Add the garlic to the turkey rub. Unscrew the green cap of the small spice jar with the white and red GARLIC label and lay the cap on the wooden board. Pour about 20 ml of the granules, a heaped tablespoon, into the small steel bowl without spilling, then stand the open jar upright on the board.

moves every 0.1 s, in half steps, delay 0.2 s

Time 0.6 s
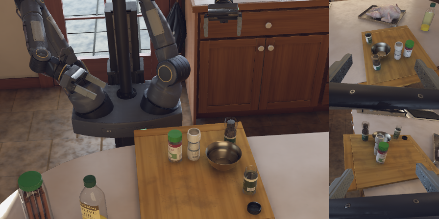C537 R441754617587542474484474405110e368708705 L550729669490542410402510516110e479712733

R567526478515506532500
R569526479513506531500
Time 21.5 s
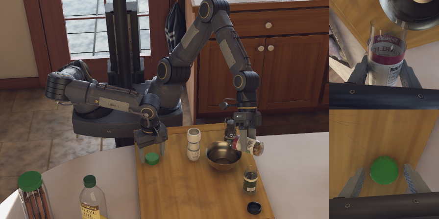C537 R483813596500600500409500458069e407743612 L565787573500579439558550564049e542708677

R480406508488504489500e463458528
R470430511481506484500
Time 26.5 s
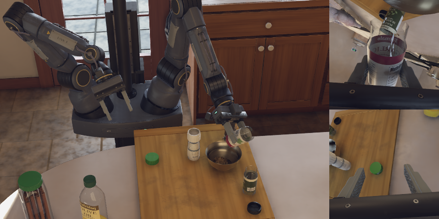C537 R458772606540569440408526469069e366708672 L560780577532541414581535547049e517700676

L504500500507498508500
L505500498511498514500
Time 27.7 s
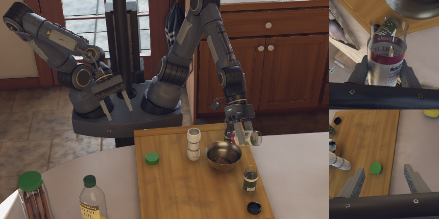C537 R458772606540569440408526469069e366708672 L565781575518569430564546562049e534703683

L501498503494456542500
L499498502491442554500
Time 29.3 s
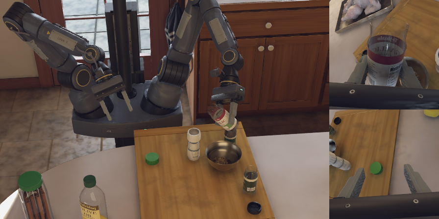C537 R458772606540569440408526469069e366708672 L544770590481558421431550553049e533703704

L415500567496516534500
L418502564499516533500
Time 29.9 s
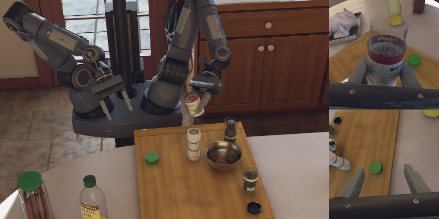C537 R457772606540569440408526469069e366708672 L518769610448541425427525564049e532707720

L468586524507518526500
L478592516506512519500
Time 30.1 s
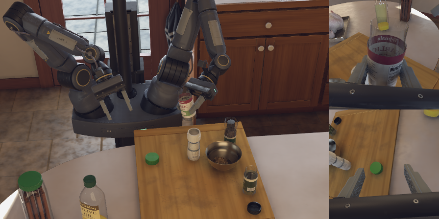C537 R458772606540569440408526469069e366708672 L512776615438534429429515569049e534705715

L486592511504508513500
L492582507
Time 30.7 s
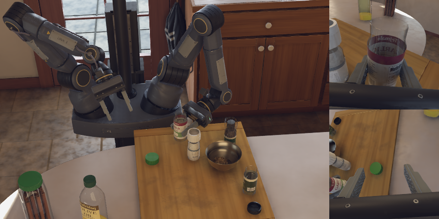C537 R458772606540569440408526469069e366708672 L506803619427526437435500576049e536711659

L499502502500500500531
hold
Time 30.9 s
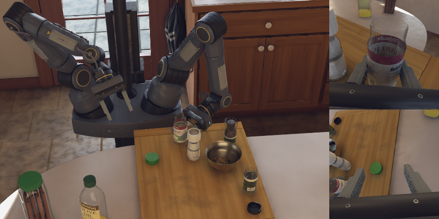C537 R458772606540569440408526469069e366708672 L506807619427525437435499576049e538714654

hold
hold
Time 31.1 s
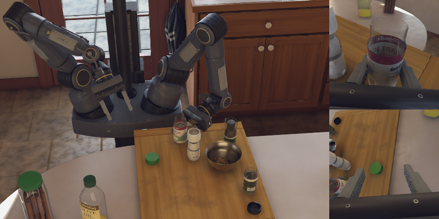C537 R457772606540569440408526469069e366708672 L506807619427525437435499576049e538715654

hold
hold
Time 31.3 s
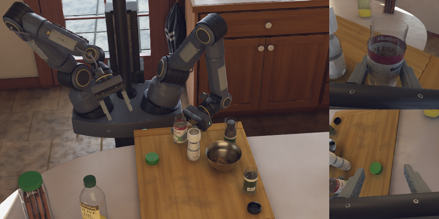C537 R457772606540569440408526469069e366708672 L506807619427525437435499576049e538715654

hold
hold
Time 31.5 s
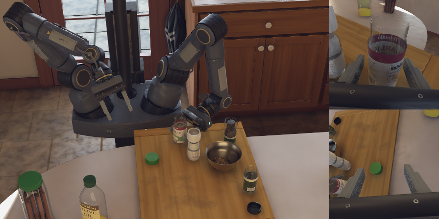C537 R458772606540569440408526469069e366708672 L506807619427526437435499576076e538715654

L502498505
L513492513
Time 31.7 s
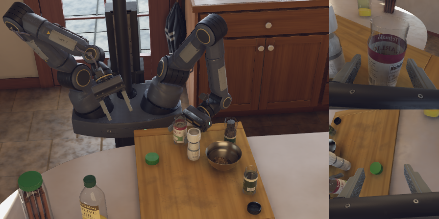C537 R458772606540569440408526469069e366708672 L506807619427526437435499576080e538715654

L528482525501500498500
L545466540504502493500
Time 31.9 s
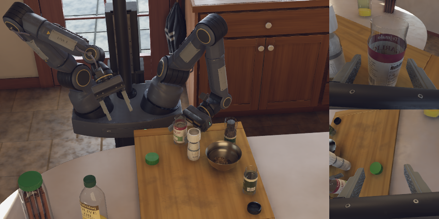C537 R458772606540569440408526469069e366708672 L507807619427526437435499576080e538715654

L552452549508506488500
L541444543513510484500
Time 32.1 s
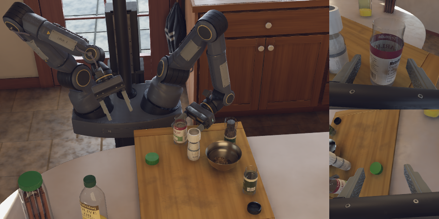C537 R458772606540569440408526469069e366708672 L511805623427527437435499576080e539713658

L528442532514512480500
L525440526515512479500
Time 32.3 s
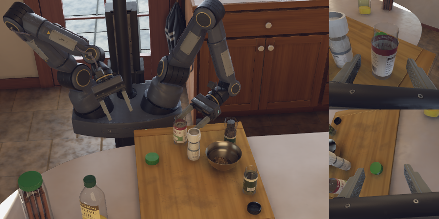C537 R458772606540569440408526469069e366708672 L516799628427533440437500578080e537707670

L528436525517512475500
L527442522516508477500
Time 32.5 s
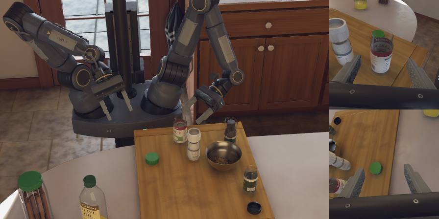C537 R457772606540569440408526469069e366708672 L519792631427542446441500581080e534703689

L520456517513504482500
L510476512507504490500
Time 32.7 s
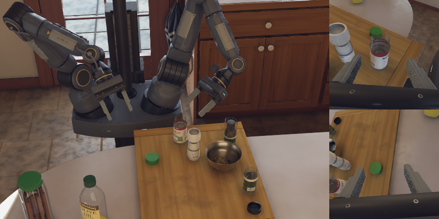C537 R458772606540569440408526469069e366708672 L522785633429552452444501583080e533704709

L502490505
L499498502
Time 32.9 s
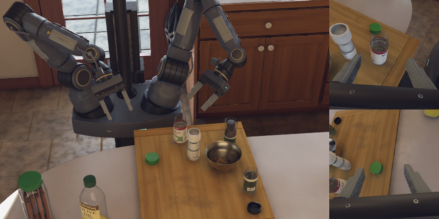C537 R458772606540569440408526469069e366708672 L524781635432558455445500584080e532706719

L497498501500500500500
hold
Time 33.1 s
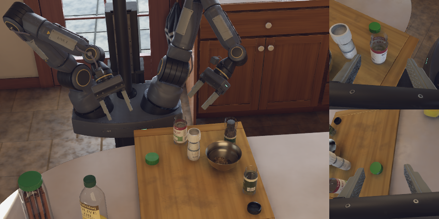C537 R458772606540569440408526469069e366708672 L524781635432558456446500584080e532707720

L499500502
hold
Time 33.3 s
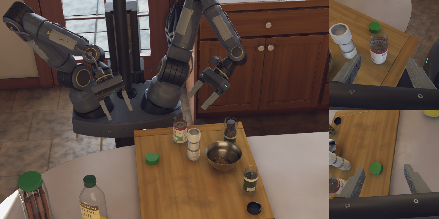C537 R458772606540569440408526469069e366708672 L524781635432558456446500584080e532707720

hold
hold
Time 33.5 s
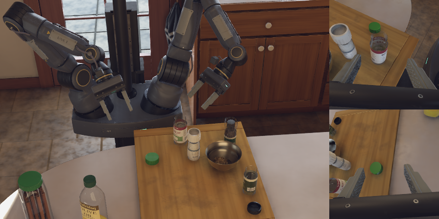C537 R458772606540569440408526469069e366708672 L524781636432558456446500584080e532707720

hold
hold
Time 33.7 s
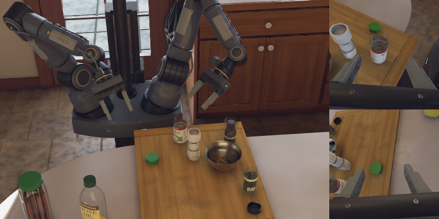C537 R458772606540569440408526469069e366708672 L524781635432558456446500584080e532707720

hold
hold
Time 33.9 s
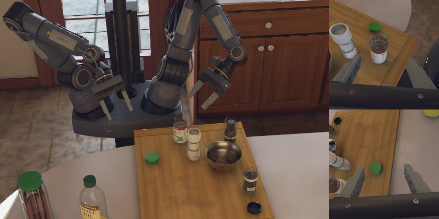C537 R458772606540569440408526469069e366708672 L524781635432558456446500584080e532707720

hold
hold
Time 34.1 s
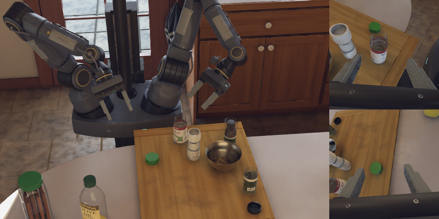C537 R458772606540569440408526469069e366708672 L524781635432558456446500584080e532707720

done
